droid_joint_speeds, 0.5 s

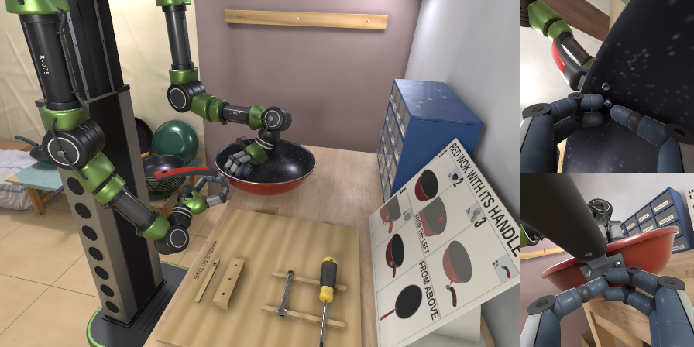R joints -17 -9 50 115 -101 -52, 315 34 928, 57 75 34, 82 -52 -24, 0, tips 0 -8 130, 12 7 131, -12 1 128. L joints -8 -4 97 -160 112 82, 326 34 936, -46 -77 -44, -3 51 -86, 7, tips 0 12 129, 12 -12 130, -12 -12 130. Torso joints 753. Base. Camera 699 -742 1439, -29 82 -49, 94 34 2

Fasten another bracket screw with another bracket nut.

[0.00, 0.00, 0.00, 0.00, 0.00, 0.00, 1.00, 0.000, 0.000, 0.000, 0.000, 0.000, 0.000, 0.000, 0.000, 0.000, 0.00, -0.01, 0.02, 0.02, -0.03, -0.05, 1.00, 0.000, -0.006, 0.000, 0.000, 0.005, 0.001, 0.000, 0.007, 0.000, 0.000, 0.000, 0.000, 0.000]
